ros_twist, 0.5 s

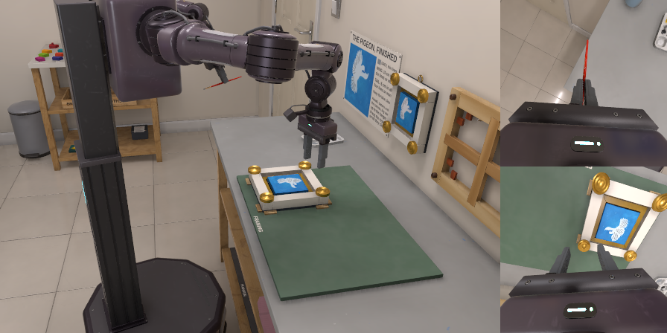R 421 -340 171, 0 0 -100, -9 100 0, 52. L 439 362 197, 41 8 -91, 18 -98 0, 3. Base. Camera -201 -1239 725, 38 80 -47, 91 -42 1

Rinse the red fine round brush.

right_twist: {linear: {x: 0.001, y: 0.000, z: 0.000}, angular: {x: 0.00, y: 0.00, z: 0.00}}
right_gripper: {position: 0.052}
left_twist: {linear: {x: 0.001, y: -0.001, z: 0.000}, angular: {x: 0.00, y: 0.00, z: 0.00}}
left_gripper: {position: 0.000}
cmd_vel: {linear: {x: -0.006, y: -0.030}, angular: {z: -0.605}}
